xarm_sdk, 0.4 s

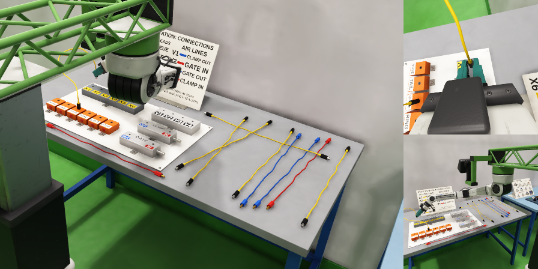R 829 579 960, -1 77 -64, 100 1 0, 15. Base. Camera -557 -688 1813, 76 39 -53, 50 -86 8
arm.set_servo_cartesian([829.3, 579.5, 960.4, -179.8, -50.3, 90.4])
arm.set_gripper_position(132)
base.move(0.0, 0.0, 0.0)

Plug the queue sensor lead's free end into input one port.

arm.set_servo_cartesian([819.7, 594.9, 933.5, -179.9, -51.7, 89.6])
arm.set_gripper_position(0)
base.move(0.2, 0.1, 0.0)
